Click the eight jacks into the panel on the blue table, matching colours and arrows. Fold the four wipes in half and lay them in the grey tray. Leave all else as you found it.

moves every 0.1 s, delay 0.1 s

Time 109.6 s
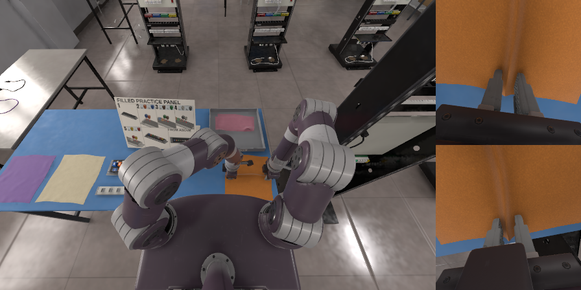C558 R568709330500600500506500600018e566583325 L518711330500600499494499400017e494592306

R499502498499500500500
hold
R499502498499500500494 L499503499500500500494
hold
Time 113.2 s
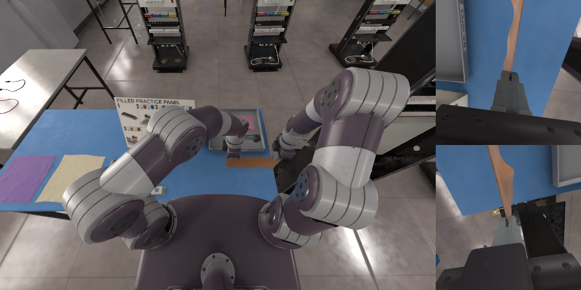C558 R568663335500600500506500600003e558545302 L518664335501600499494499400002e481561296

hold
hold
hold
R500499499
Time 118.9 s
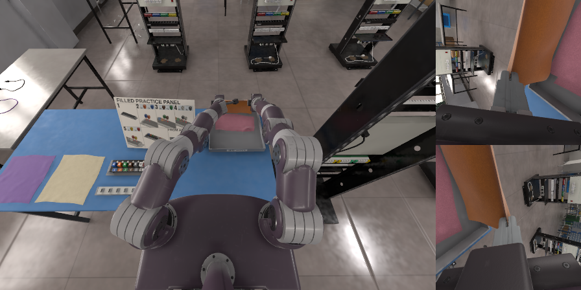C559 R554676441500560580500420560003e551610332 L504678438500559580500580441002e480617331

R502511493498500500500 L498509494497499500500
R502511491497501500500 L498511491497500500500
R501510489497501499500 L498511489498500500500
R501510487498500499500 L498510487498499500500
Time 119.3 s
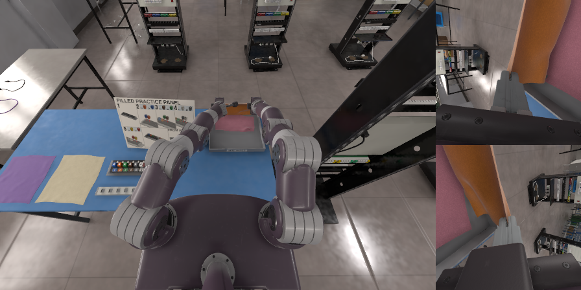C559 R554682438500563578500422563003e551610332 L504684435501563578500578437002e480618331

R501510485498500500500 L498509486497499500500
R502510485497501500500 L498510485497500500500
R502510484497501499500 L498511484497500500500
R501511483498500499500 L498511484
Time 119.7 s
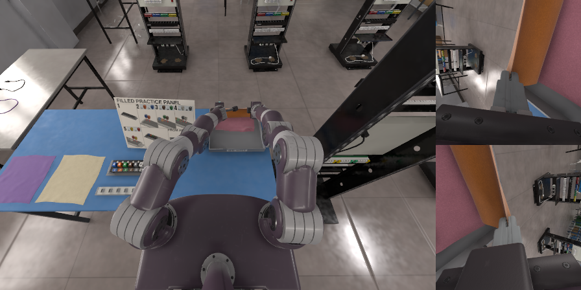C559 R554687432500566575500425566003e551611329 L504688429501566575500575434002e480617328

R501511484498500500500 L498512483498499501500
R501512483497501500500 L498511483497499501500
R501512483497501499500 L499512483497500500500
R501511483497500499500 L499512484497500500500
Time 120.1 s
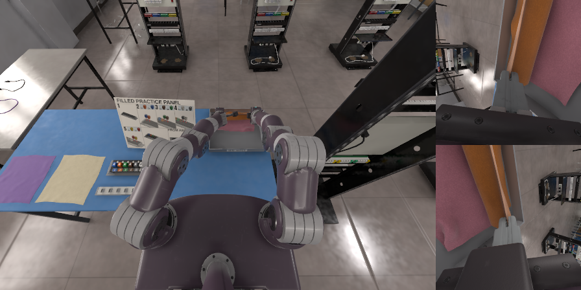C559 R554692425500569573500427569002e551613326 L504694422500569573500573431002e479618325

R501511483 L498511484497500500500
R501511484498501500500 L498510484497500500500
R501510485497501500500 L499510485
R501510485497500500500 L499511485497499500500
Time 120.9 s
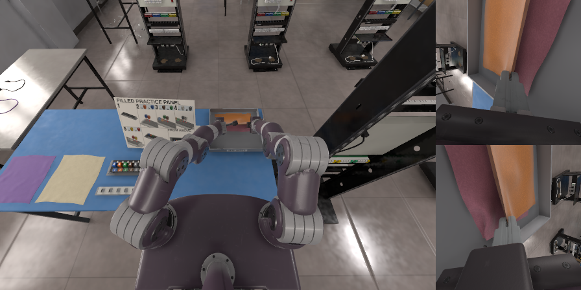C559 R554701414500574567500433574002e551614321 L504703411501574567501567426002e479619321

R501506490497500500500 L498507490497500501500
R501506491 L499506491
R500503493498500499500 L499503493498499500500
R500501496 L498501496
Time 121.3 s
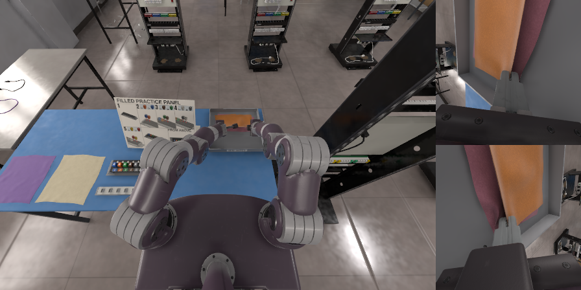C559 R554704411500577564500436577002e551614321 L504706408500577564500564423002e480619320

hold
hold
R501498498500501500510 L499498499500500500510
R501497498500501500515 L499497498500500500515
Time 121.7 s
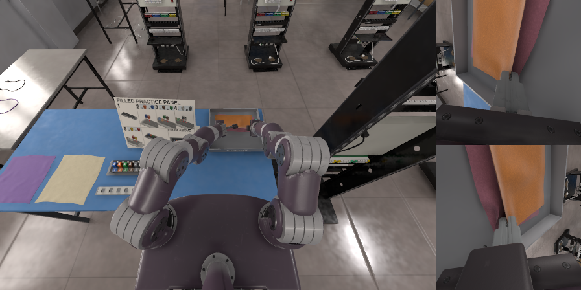C559 R555704411500577564500436577005e551614321 L504706408500577564500564423012e480619320

R500497496 L499496497499500500500
R499496495499500500505 L499495495498500500505
R499493493497500500500 L500494492498500500500
R499492489496500499504 L500492489497500500504
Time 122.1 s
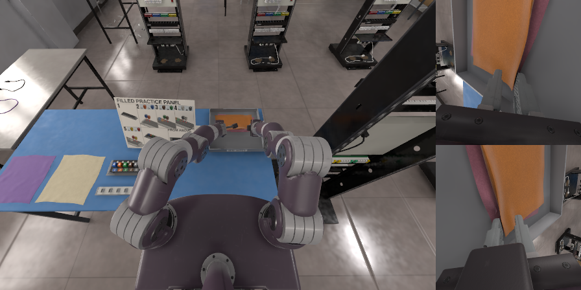C559 R555702409500578562501438578022e551610321 L504704406500578562500562422022e480615320

R499489486496500499500 L499490486496500500500
R500487484495500500504 L499487484495500500504
R500484484493500500500 L499484484493500500500
R500483486493500500500e501479510 L499483485493500500500e500476500
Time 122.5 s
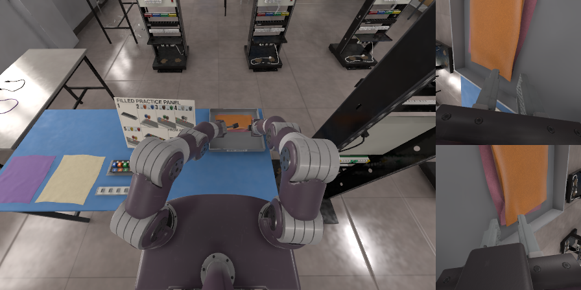C559 R555698404500582557500443582030e551602322 L504700401500582557500557418030e480609319

R500489490 L499489490495500500500e499488498
R501495494498500500500 Le500497500
hold
hold
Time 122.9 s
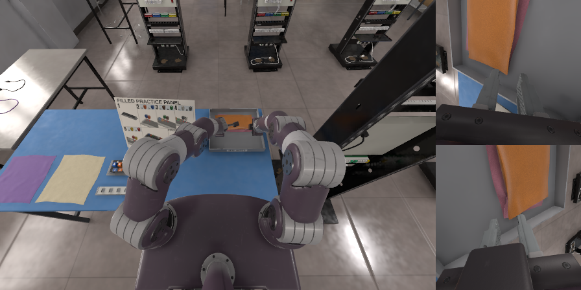C559 R555694401500585553500447585030e551595322 L504696398500585553500553415030e480602319

hold
hold
R499497494497500500500 L499496494497500500500
R498494489493501500503 L499494489493501500503
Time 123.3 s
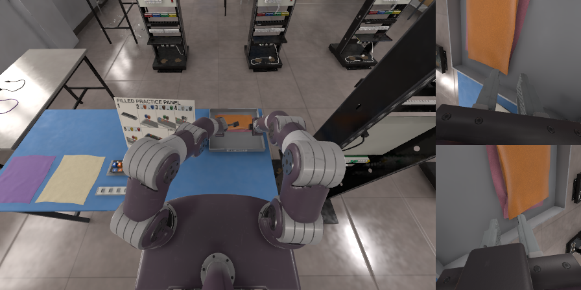C559 R555694400500586551500449586030e551594323 L504696397500586551500551414030e480601319

R497491484492501500500 L498491485492501500500
R497489480491501500500 L497490481492501500500
R498487477491501500500 L497488477491501500500
R497486474492501500500 L497487474491501500500
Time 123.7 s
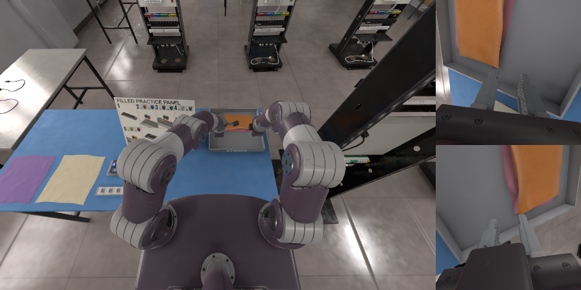C559 R553690392501592540502460592033e551583325 L503692389501592540499540408033e480591320

R494486471492501500500 L494487471491501500500
R490486469491501500503 L490487469491501501503
R484488469491501500500 L485489469491501501500
R478490469491501500500 L479491469491501500500
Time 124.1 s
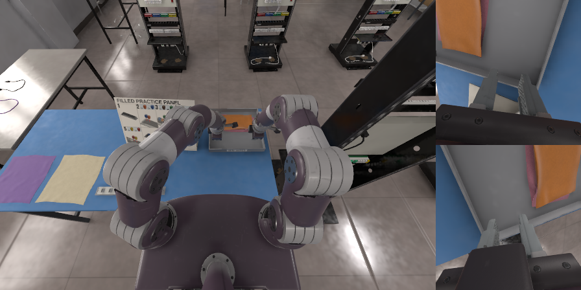C559 R549685379501596528503472596036e548574321 L499686377500596528497528404036e477581317

R472493472491501500500 L473494472491501500500
R468496475491501501500 L469496475491501500500
R466499477491501501500 L467499478491501501500
R466500479491501500500 L466501480491501501500
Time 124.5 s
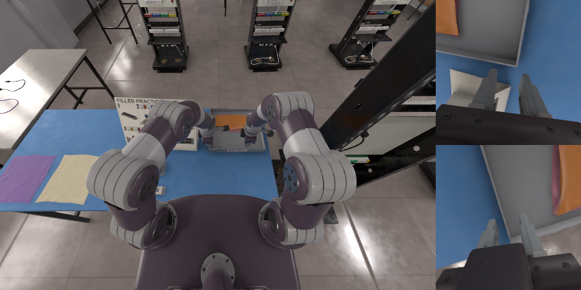C558 R536683368501599516505484599036e541570318 L487685367501599516495516401036e471574315

R467500480491501500503 L467501481491501501503
R468500482492501501500 L468501482491501501500
R470500483492501501500 L471500484492501500500
R472501484493501501500 L474500485493501500500
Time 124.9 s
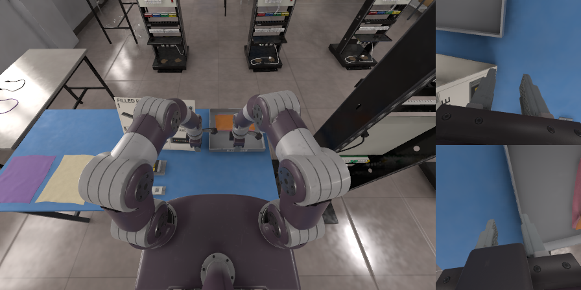C559 R523683360501600503507497600039e533570318 L473685359501600503494503400039e464572316

R476501486 L477500488496500501500
R480500489499500501503 L480500489499500501503
R484499491 L485500491
R488499492 L489500492
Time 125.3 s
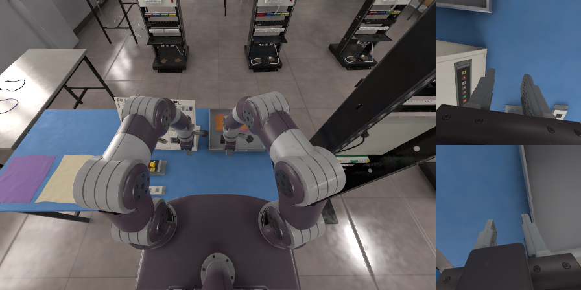C558 R514684356501600500507500600042e528571317 L464686355501600500493500400042e459570315

R494500495 L494499496
R498500498
L500500499
hold
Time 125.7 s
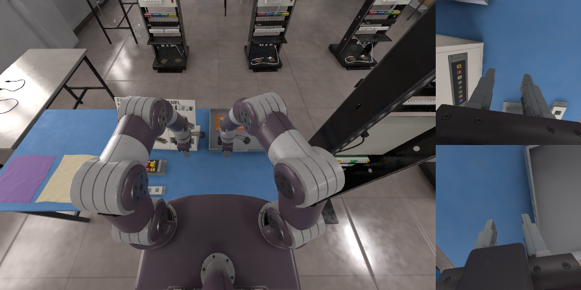C558 R512684355500600500507500600042e527571316 L463685354501600500493500400042e458570314

hold
hold
L501499499
R501500500
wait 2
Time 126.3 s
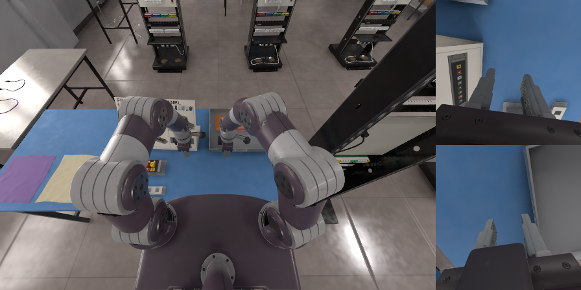C559 R512684355500600500507500600042e527571316 L463686354500600500493500400042e458570314

hold
B500501500
B499506500
B498512500
B497518500
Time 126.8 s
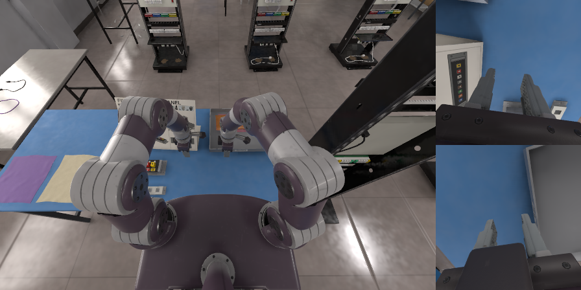C559 R512684355500600500507500600042e526571316 L462686354500600500493500400042e457570314

B496524500
B495531500
B495536500
B494541500
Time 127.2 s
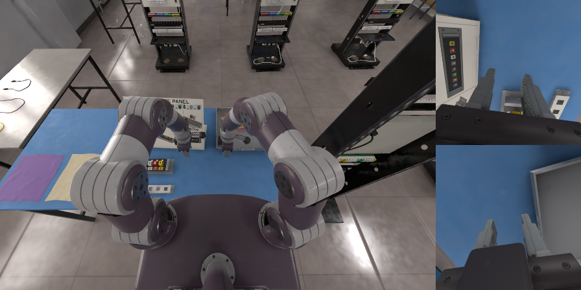C558 R512684355500600500507500600042e527571316 L462686354500600500493500400042e458570314

B493546500
B492551501
B491555501
L499499499 B490559500
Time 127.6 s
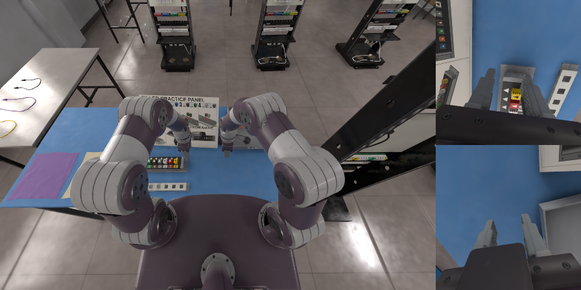C559 R512684355500600500507500600042e527571316 L462686354500600500493500400042e458570314

B490562500
B490565500
B490567501
B489569501
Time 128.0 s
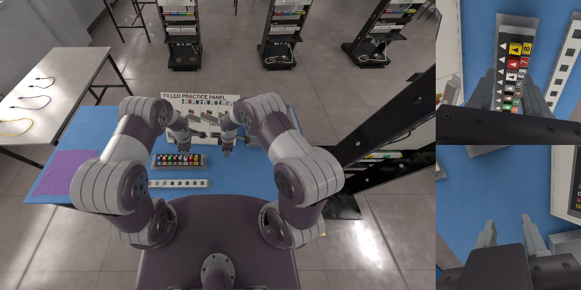C558 R512684355500600500507500600042e527571317 L463686354500600500493500400042e458570314

B489571500
B489571500
B489571500
B488572500
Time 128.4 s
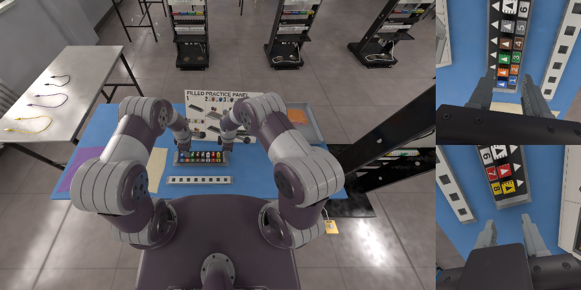C558 R512684355500600500507500600042e527571317 L463686354500600500493500400042e458570314

B488571500
B489569501
B490567501
B490564500
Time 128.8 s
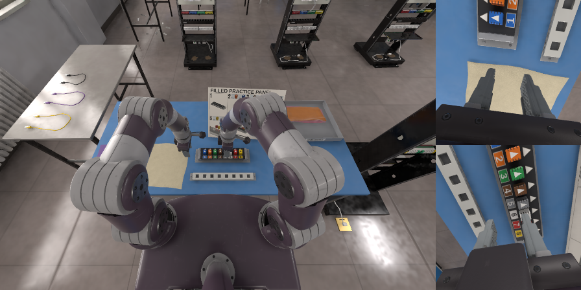C558 R513684355500600500507500600042e528571317 L463686354501600500493500400042e459570315

B490561500
B491558501
B492555501
B492550500
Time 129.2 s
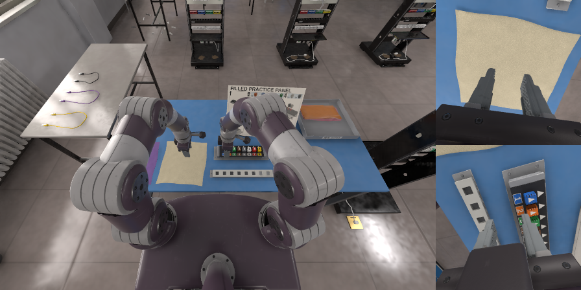C558 R512684355500600500507500600042e531571317 L463686354500600500493500400042e462570315

B493545500
B494539500
B494534500
B495529500
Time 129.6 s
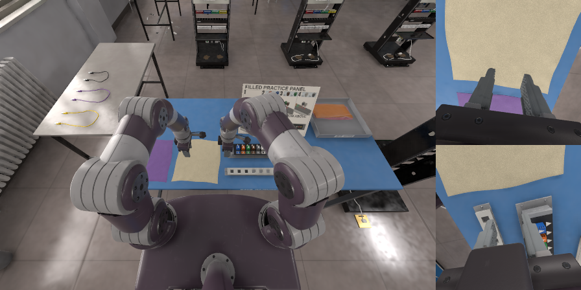C558 R513684355500600500507500600042e530571317 L463686354501600500493500400042e461570315

B497523500
B498517500
B498511500
hold
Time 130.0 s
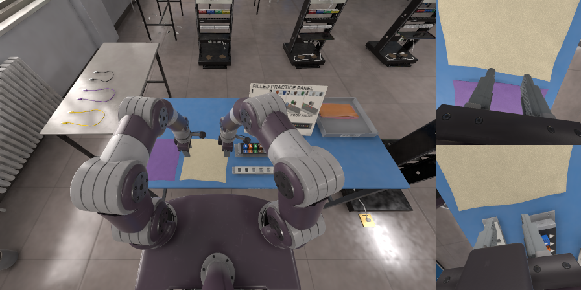C559 R513684355500600500507500600042e528571316 L463686354501600500493500400042e459570314

hold
hold
hold
hold
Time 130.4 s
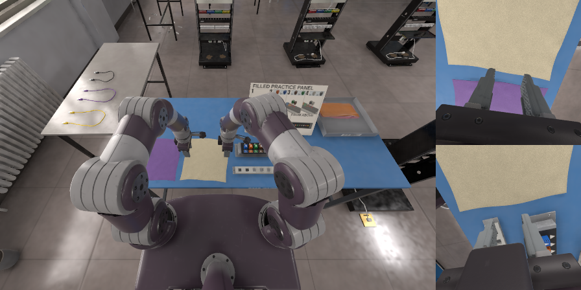C559 R512684355500600500507500600042e527571316 L463686354500600500493500400042e458570314

R499502499 L499502499
R499505500 L499505500
R498510501 L499509502
R497514502 L498514503
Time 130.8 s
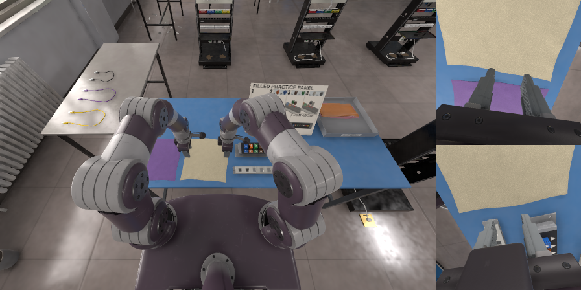C558 R512687355500600500507500600042e527573318 L462688355500600500493500400042e458572316

R495518503 L497519503
R494522503 L496522504
R495524502 L496524504
R496525502 L497524503
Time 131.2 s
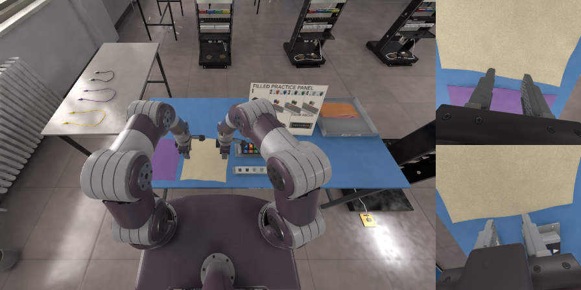C559 R510696357500600500507500600042e524581321 L461698356500600499493499400042e458580321

R497525502 L498524502
R498523501 L498523502
R499520500 L499520501
R499517499 L500516500
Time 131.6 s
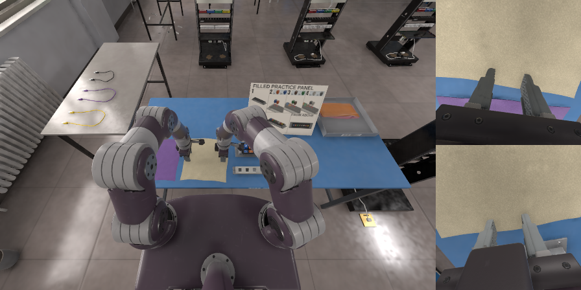C559 R508707358500600500507500600042e522590324 L460708357500600500493500400042e457589324

R500512499 L501511499
R500506499 L501507499
R501504499
hold
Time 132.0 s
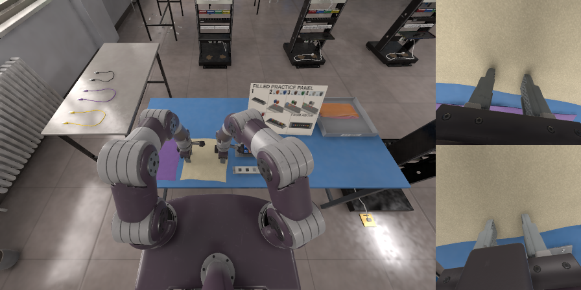C558 R508710359500600500507499600042e522593326 L460711358500600500493500400042e457592326

hold
R501504499500500500494 L501504499500500499494
hold
hold
hold
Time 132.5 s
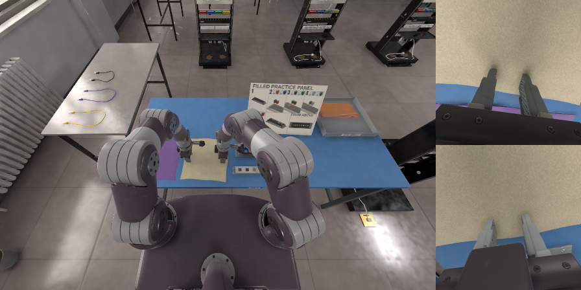C558 R508710359500600501507499600042e522593326 L460711358500600499493500400037e457592327

hold
hold
R501504499499500500494 L501504499501500500494
hold
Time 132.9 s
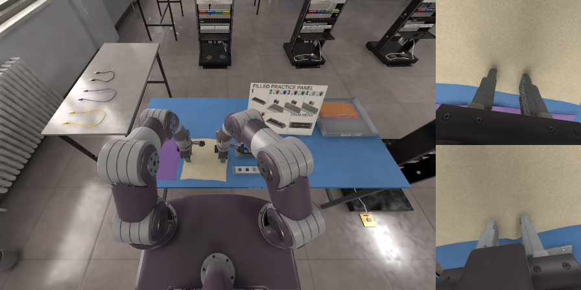C558 R508710359500600500507500600032e522593326 L460711358500600500493500400032e457591326

hold
hold
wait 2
R500500500500500500500 L500500500500500500500
hold
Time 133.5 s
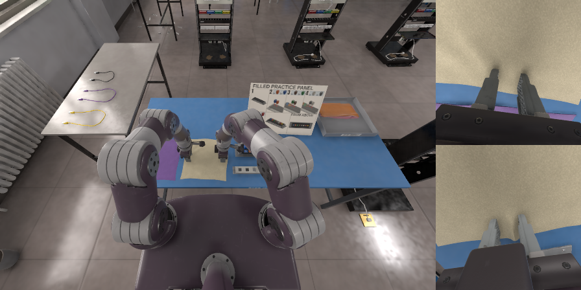C558 R508710359501600500507500600032e522593326 L460711358500600500493500400031e457591326

hold
hold
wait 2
R500502500 L501501500
R500503500500500500494 L501503500500500500494
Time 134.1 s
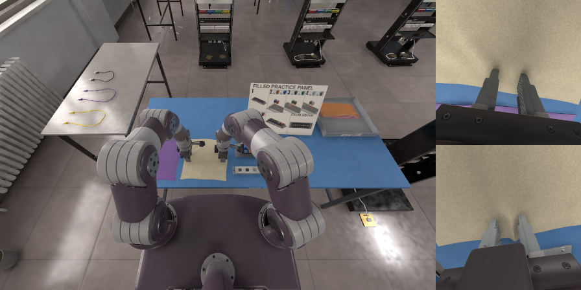C558 R508710358501600500507500600031e522593326 L460711358500600500493500400031e457591326

hold
hold
hold
R501503499500500500495 L500503499500500500495
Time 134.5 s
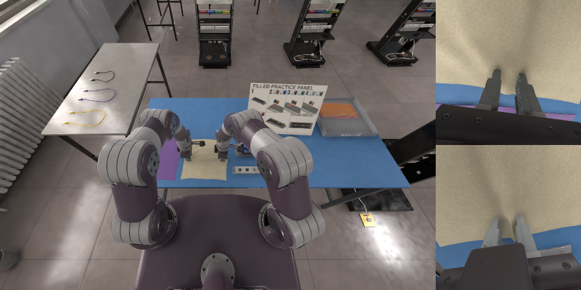C558 R508710359501600500507500600026e522593326 L460711358499600499493499400026e457592326

hold
R501503499500500500495 L500503499500500500495
hold
R501503499500500500495 L500503498500500500495
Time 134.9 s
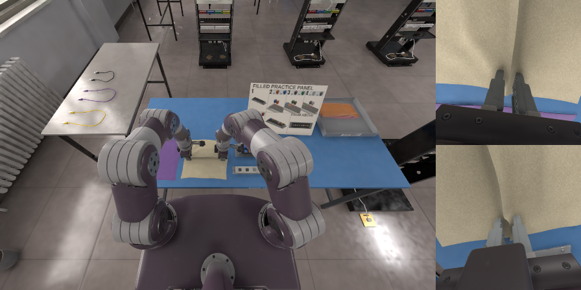C558 R508710359501600501507499600017e522593326 L460711359499600500493500400017e458592326

hold
hold
R501503499499500500495 L500503498500500500495
hold
